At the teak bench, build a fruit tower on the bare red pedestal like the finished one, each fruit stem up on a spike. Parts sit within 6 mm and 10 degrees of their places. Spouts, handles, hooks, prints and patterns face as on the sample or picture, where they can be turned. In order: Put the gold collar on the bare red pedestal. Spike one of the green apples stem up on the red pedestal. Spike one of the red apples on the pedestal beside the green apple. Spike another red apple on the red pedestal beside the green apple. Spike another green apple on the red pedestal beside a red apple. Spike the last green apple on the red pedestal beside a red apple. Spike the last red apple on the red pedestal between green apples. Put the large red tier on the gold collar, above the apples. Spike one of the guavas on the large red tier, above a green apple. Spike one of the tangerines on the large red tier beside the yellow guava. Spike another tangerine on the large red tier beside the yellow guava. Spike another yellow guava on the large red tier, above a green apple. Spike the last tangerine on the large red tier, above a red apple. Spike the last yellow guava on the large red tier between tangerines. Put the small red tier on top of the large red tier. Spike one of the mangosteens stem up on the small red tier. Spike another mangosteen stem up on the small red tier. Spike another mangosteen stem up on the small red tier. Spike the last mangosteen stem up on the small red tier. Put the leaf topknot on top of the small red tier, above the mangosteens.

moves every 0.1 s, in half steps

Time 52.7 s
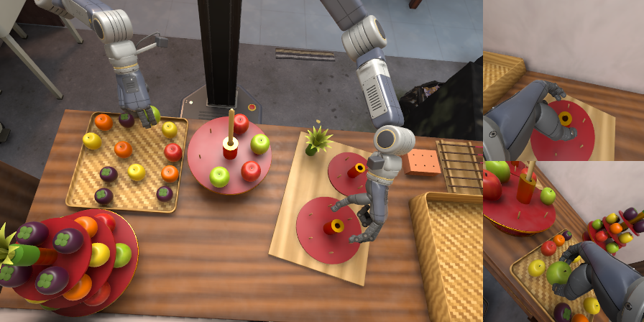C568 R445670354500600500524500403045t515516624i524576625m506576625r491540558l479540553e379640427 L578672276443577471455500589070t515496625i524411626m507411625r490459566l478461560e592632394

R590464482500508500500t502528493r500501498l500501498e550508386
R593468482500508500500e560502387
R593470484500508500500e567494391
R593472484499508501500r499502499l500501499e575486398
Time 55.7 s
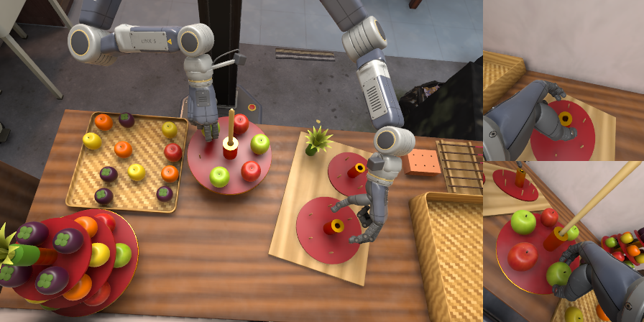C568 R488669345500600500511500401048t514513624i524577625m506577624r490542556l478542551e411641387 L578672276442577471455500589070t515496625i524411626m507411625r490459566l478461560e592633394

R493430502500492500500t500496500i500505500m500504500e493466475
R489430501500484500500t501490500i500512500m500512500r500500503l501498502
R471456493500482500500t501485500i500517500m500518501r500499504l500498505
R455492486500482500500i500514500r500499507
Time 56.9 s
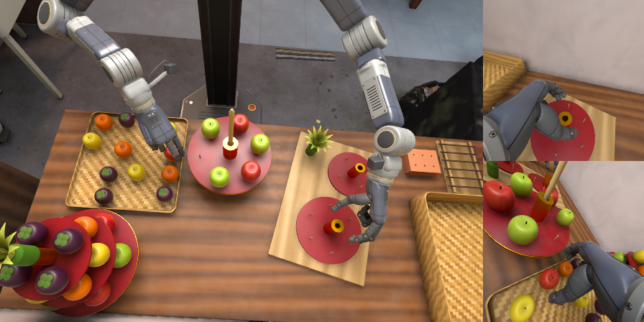C568 R459677334500600500557500418085t515497624i524596625m506597625r490540566l479539559e387640408 L578672276443577471455500589070t515496625i524411626m507411625r490459566l478461560e592633394

R494518500l500500501
hold
hold
hold
hold
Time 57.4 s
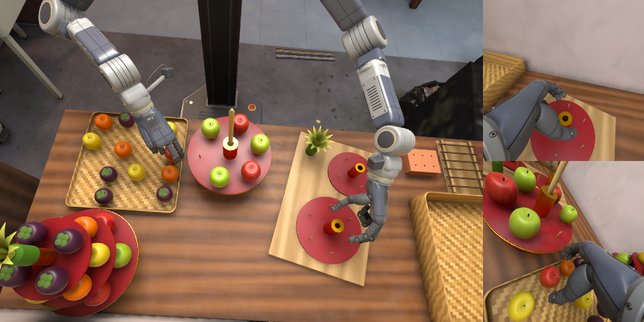C568 R458679334500600501559500420085t515497624i524596625m506597625r490540566l479539560e387641409 L578672276443577471455500589070t515496625i524411626m507411625r490459566l478461560e592633394

R499526501t500509500i500491500m500492500
R499554501t500513500i500487500m500488500e508514512
R499556501t500512500i500488500m500488500
R499544501t500512500i500488500m500488500
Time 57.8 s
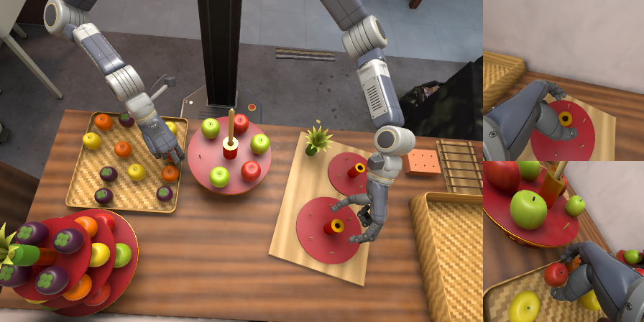C568 R458689334500600501559500420060t515509624i524583625m506585626r490540566l479539560e389643411 L578672276443577471455500589070t515496625i524411626m507411625r490459566l478461560e592632394

R500526503t500511500i500488500m500488500
R499510501t500511500i500488500m500488500
Rt500499500i499500500m501500500
Rt501510499i499497499m500498499r500500499l500500499
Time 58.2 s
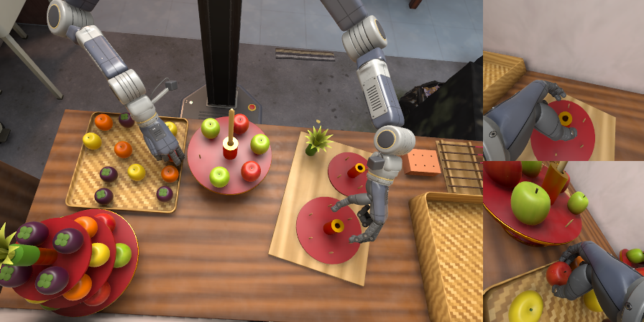C568 R458691334500600500559500420050t514512625i524577626m506577626r490540566l479539560e389644412 L578672276442577471455500589070t515496625i524411626m507411625r490459566l478461560e592632394

Rt502521496i499492498m500494497r500500497l500500497
R499498501t503527494i499487497m500489496l501500497
R500478503t502525495i499486498r500500497
R500452503t502527494i498483497m500485496r500500497l501501498
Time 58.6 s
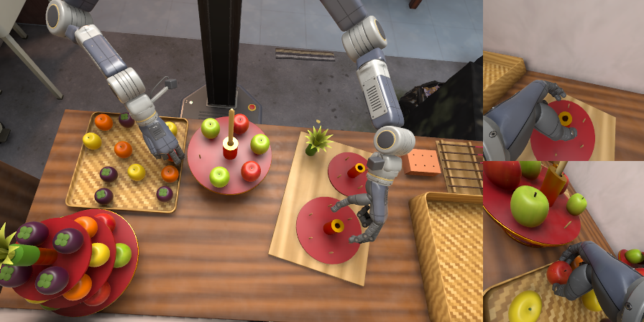C568 R458690334500600501559500420046t515516624i524577625m506577625r490540563l479539557e389644411 L578672276442577471455500589070t515496625i524411626m507411625r490459566l478461560e592632394

R501426501497508500500l500500498
R510410498500516500500m499486497r500500497l500500498e494472465
R528412490500520500500r500500497l500500498e509468443
R547424481500522500500e527470429
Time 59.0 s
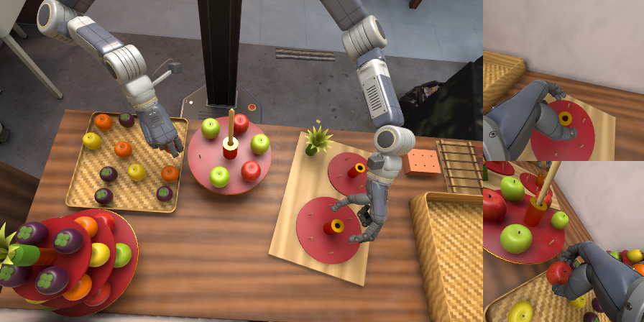C568 R463670332500600500549500413046t515515624i524576625m506576625r490540559l479540554e389639404 L578672276443577471455500589070t515496625i524411626m507411625r490459566l478461560e592632394

R561436475500524500500i499485497r500501497l500501498e546470420
R569446471500524500500e557470420
R567458474500522500500e559472429
R557474479500520500500t502528493r499501499l500501499e556476445
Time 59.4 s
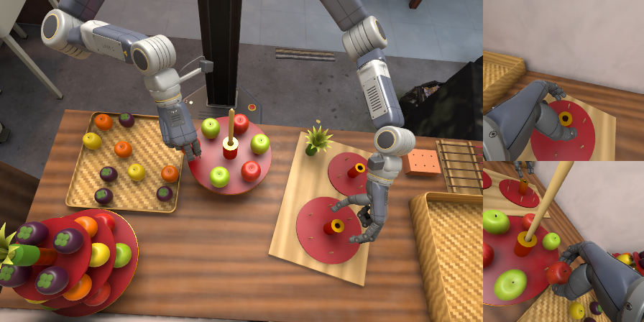C568 R477660326500600500533500406045t515515624i525575625m506576625r490541557l478541552e400632387 L578672276443577471455500589070t515496625i524411626m507411625r490459566l478461560e592633394

R536494487499514499500
R517510494499506499500
R503510500r500502499
R499504501
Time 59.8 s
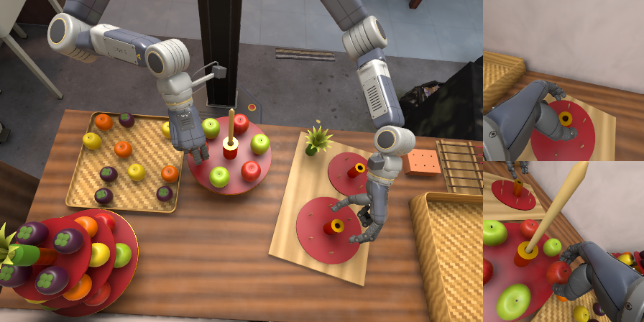C568 R481661324500600500529500404045t515516624i525575625m506576625r490543556l478542551e405631384 L578672276443577471455500589070t515496625i524411626m507411625r490459566l478461560e592632394

hold
hold
R499508504
R499516504
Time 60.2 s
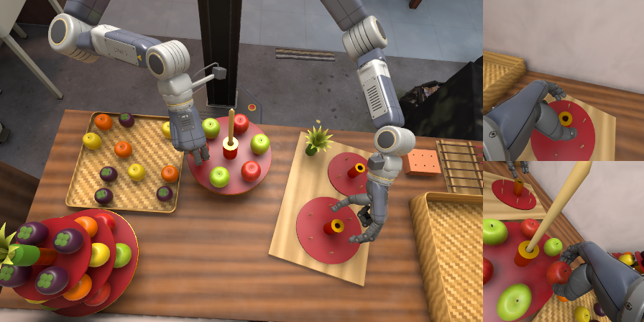C568 R481663324500600500529500404045t515516624i525575625m506576625r490543556l478542551e405632384 L578672276442577471455500589070t515496625i524411626m507411625r490459566l478461560e592632394

R499524504
R499528504
R499530501
R497536503
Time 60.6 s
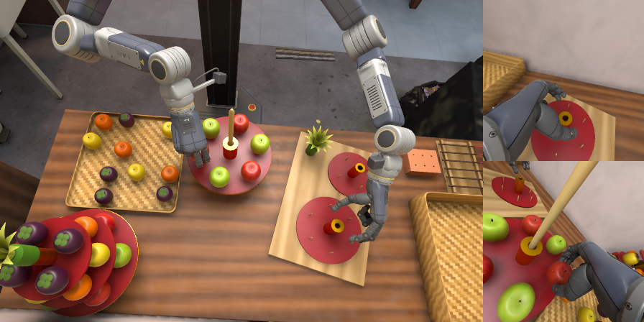C568 R481667324501600499529499404045t515515624i525575625m506575625r490543556l478542551e405635386 L578671277443577471455500589070t515496625i524411626m507411625r490459566l478461560e592632394

R497544503
R497544500e499512507
R496534502
R497520503
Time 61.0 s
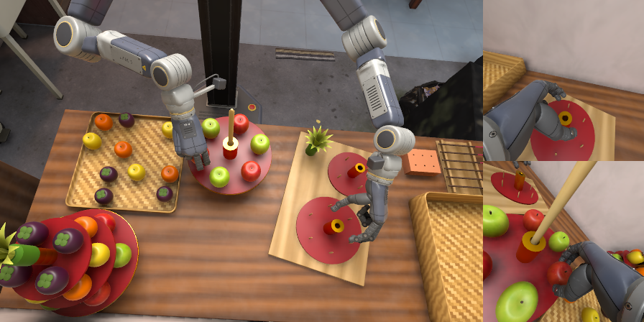C568 R481672324501600499529499404045t514514624i525574625m505575625r490543556l478542551e405636387 L578672277442577471455500589070t515496625i524411626m507411625r490459566l478461560e592633393

hold
hold
R499508504t502522497i498490499m500491498 L497526500t500497500i500503500m500504500
R499494504t501507500i499497500m500497500 L497554500t500489500i500511500m500512500
R499470501t500499500i500501500m500501500 L499558501i500511500m500512500
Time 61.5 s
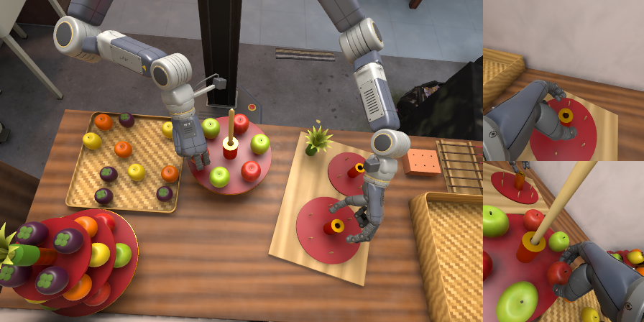C568 R481671324500600500529500404046t514514624i524575625m505576625r490543556l478542551e405636387 L578678276442577471455500589062t515492625i524415626m507415625r490459566l478461560e590635393

R497444503499500501500t500498500i500501500m500502500 L497542503t500490500i500511500m500512500
R488428510497500503500t500496500i500504500m500504500 L497522506t500490500i500512500m500512500
R478436518497500506500t500492500i500509500m500509500r500498502l500499501e487466485 Lt500491500i500512500m500512500
R456468527499500507500t500486500i500517500m500516500r500497504l501497503 L497498503t500490500i500513500m500512500
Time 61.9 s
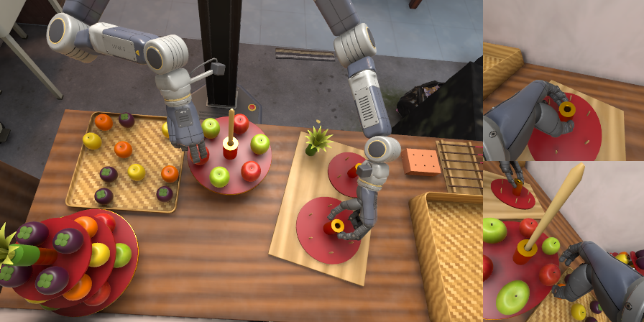C568 R479658325498600499529499404054t514510624i524579625m505580625r490543556l478541551e404630383 L578684276442577471455500589033t515479625i524430626m507431625r490459566l478461560e587637393

R435502538498500509500t500490500m501513500r500498507l501498505 Lt500489500i500506500m500505500
R424530550496500510500i499509500m501508500 Lt500496499i500502499m500501499
R423544557498502511500t501499500r500500503l500500502e445528569 Lt501489497i499503498m499503498r500500497l501499498
R429550565498500511500m500501500r500500502l500500502 L497500503t501483495i498508497m499508496
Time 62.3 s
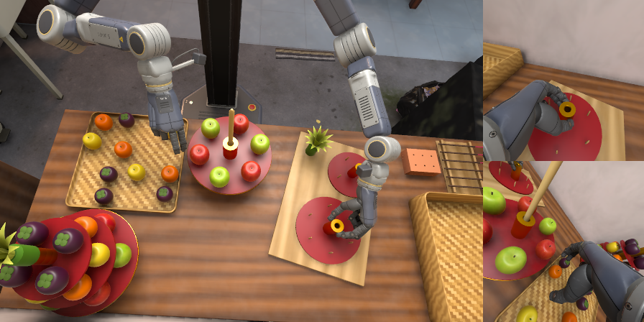C568 R464663336490599497528499404078t514500624i524593625m506592625r490541563l479539556e393635395 L577684276442577471455500589030t515478625i524433626m507433626r490459566l478461559e587637393

R442552572498500511500r500500502 L499494501r500500497l501499497
R461552575498500511500r500500502 L500470503t501482496i499511498m500510497r500500497
R478550569498500511500r500500502l500500502e480518558 L497442503500502500500l501500498e521478503
R491544549499500507500 L487416505499510499500r500500497l500500498e527468500
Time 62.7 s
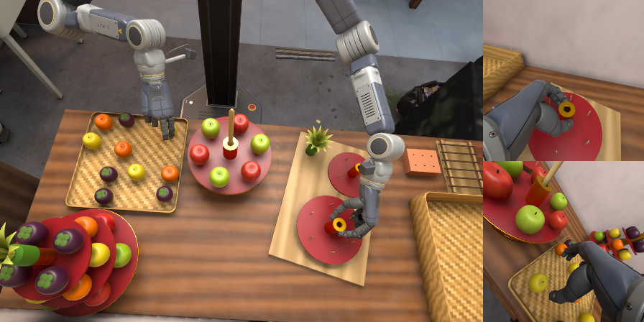C568 R454675351482598494529499404078t515500624i524593625m506593625r490540565l478539558e386641412 L577678277442577472456500590028t515477625i524434626m506434626r490459562l479460556e590635393

R496536526500500506500 L475400510499520499500t502482495r500500497l500500498e525464493
R498520511500500503500 L459400512500528500500e516464488
Rl501500500 L447406514500530500500i498509497r500499497l500499498e511466485
L437410518500530500500e508466483
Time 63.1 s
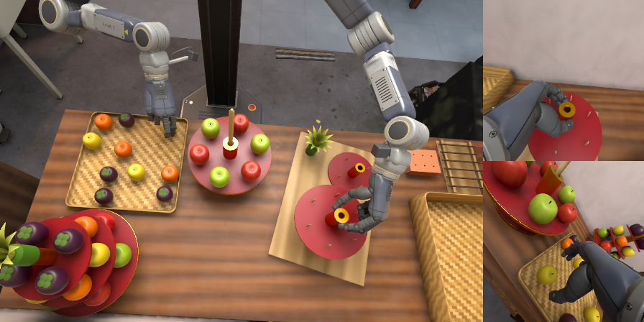C568 R454680354480598494529500404078t515500624i524593625m506593625r490541566l478539559e385642415 L569658279439577483473500596028t514477624i524434626m506434626r490459559l479460554e594628392

L434412521500530500500e505466480
L432414522500530500500t503481496r500499498l500499498e502466477
R499500501 L432418522499530499500e499464475
L430420523499530499500e494462471
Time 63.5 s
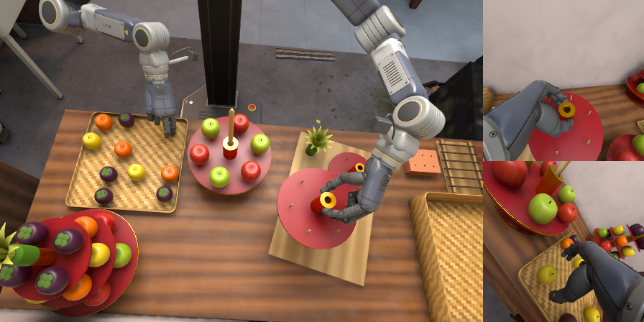C568 R454679354480598494529500404078t515500624i524593625m506593625r490541566l479539559e385642415 L554639284437578497495501600028t515478624i523434626m506434626r490458556l478458551e595620388

L429420524500530500500e490462469
L429422527500530500500e487462467
L428422529500530500500e484462470
L428424532500530500500e482458467
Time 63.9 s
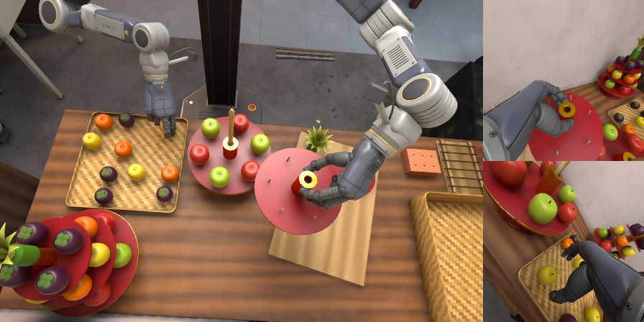C568 R454680354480598494529500404078t515500624i524593625m506593625r490541566l479539559e385642415 L539623290438578511518501598028t515478625i523434626m506434626r490458556l478458551e593612381

L427426536500530500500
L427430542500530500500
L427434544500530500500
L429440551500530500500
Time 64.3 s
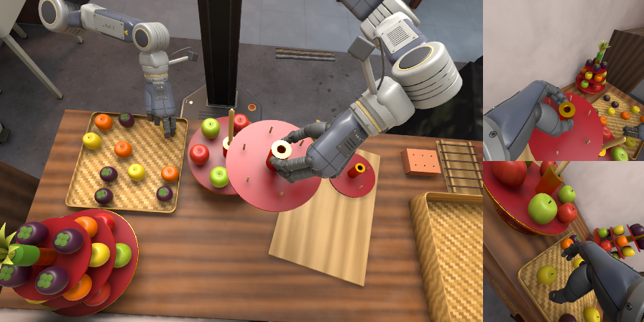C568 R454680354480598494529500404078t515500624i524593625m506593625r490541566l479539559e385642415 L523607299443578525540501592028t515478625i523434626m506434626r490458556l478458551e588604375

L429446560500530500500e479472478
L432460571500530500500e485484487
L437474581500530500500e490494491
L449494583500526500500
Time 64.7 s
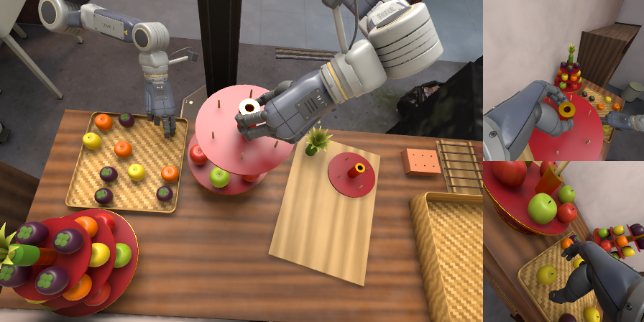C568 R454680354480598494529500404078t515500624i524593625m506593625r490541566l479539559e385643415 L508599315450579537560500580028t515478625i523434626m506434626r490458556l478458551e585600372

L460510577500524500500
L476520553500518500500
L489522530500512500500
L496514513
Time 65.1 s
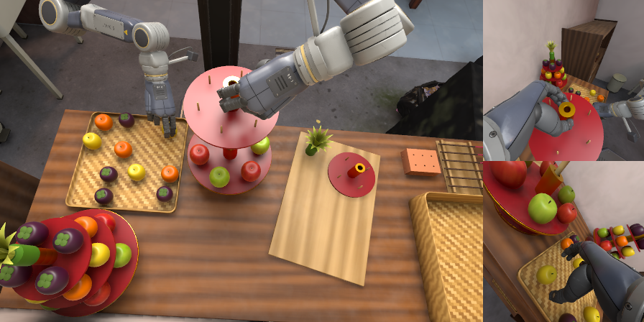C568 R454679354480598494529500404078t515500624i524593625m506593625r490541566l479539559e385643415 L503603327456579543571500571028t515478625i523434626m506434626r490458556l478458551e586605373

Lt501481495r499499500
L501500501
hold
L500498503
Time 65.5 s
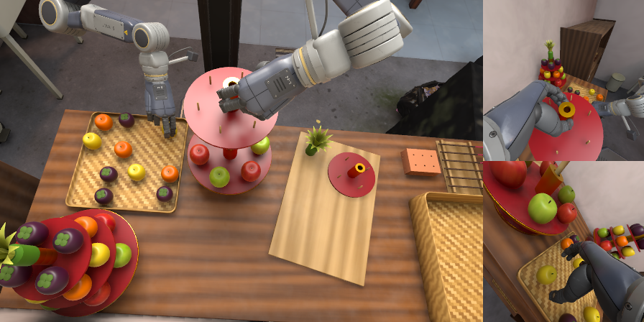C568 R454680354480598494529500404078t515500624i524593625m506593625r490541566l479539559e385643415 L503603327456579544571500570028t515477624i523434626m506434626r490457556l478458551e586606373

hold
L500498503
hold
L502498504
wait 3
L499506501499500499500
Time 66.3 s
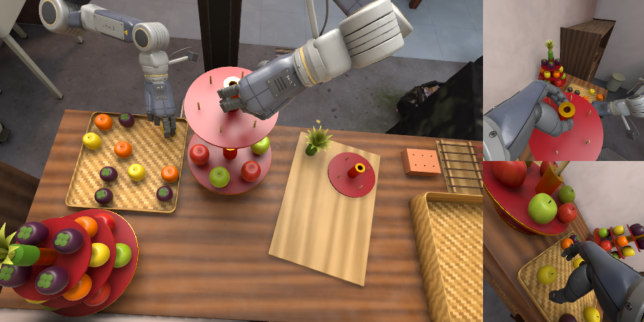C568 R454680354480598494529500404078t515500624i524593625m506593625r490541566l479539559e385643415 L503604327457579544571500570028t515477624i523434626m506434626r490457556l478458551e586606374

L497516503
L499528504
L500534503
L500536503e503518508
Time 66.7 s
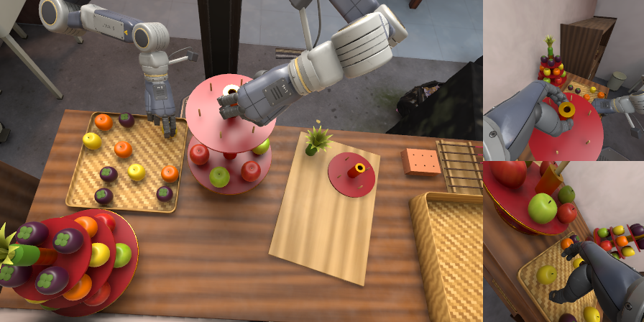C568 R454680354480598494529500404078t515500624i524593625m506593625r490541566l479539559e385643415 L503610328457579543571500570028t515477624i523434626m506434626r490457556l478458551e586610375

L500538503e505516510
L500552503
L500570503
L500584503
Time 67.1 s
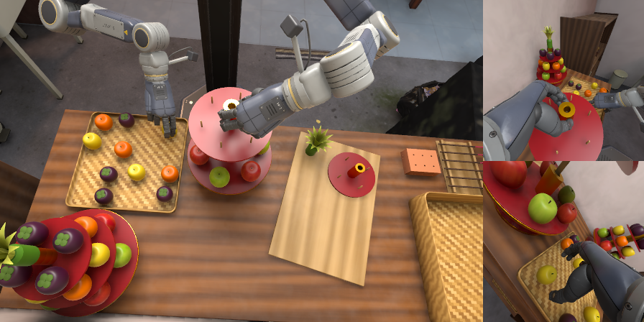C568 R454680354480598494529500404078t515500624i524593625m506593625r490541566l479539559e385642415 L503624328457579543571500570028t515477624i523434626m506434626r490457556l478458551e587617378

L499592501e495552523
L500588503e497544521
L500576503e495538520
L499558501e494528513
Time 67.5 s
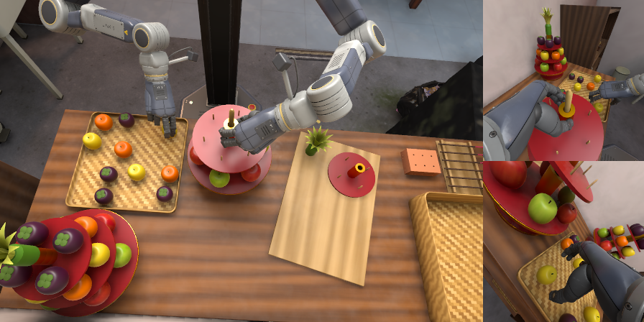C568 R454679354480598494529500404078t515500624i524593625m506593625r490541566l479539559e385642415 L503643328457579543571500570028t515478624i523434626m506434626r490457556l478458551e586627383

L499540501
L500528503
L500522503499500499500
hold
